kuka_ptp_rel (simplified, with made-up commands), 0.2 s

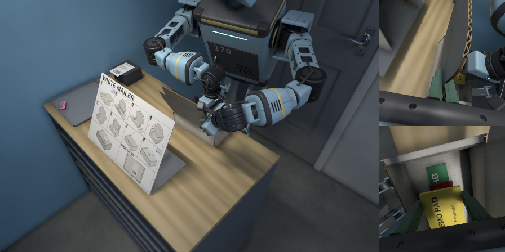R joints 110 2 -88 89 83 -92 5, 444 67 73, 1 -1 -100, 99 -15 1, 73. L joints 117 30 -93 64 -39 83 -60, 565 102 168, -35 -68 -65, -93 15 35, 3. Torso joints 404. Base. Camera 1185 434 836, -60 -38 -71, -53 85 -2

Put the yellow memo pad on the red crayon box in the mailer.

R: PTP_REL {A1 -2.63, A2 -0.70, A3 -1.89, A4 -1.70, A5 -2.61, A6 2.17, A7 -0.68}
R: GRIP(63.2)
L: PTP_REL {A1 0.00, A2 0.11, A3 0.02, A4 0.10, A5 0.01, A6 0.00, A7 -0.03}
L: GRIP(0.0)
